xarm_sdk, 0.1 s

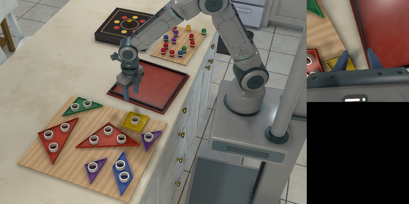R 507 122 69, 0 0 -100, -41 -91 0, 47. Base. Camera 142 1175 1096, 18 -70 -69, -97 -25 0
arm.set_servo_cartesian([507.0, 122.4, 69.3, -179.7, -0.1, -24.0])
arm.set_gripper_position(364)
base.move(0.0, 0.0, 0.0)

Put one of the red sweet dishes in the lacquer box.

arm.set_servo_cartesian([522.0, 181.8, 69.9, -179.6, -0.1, -17.0])
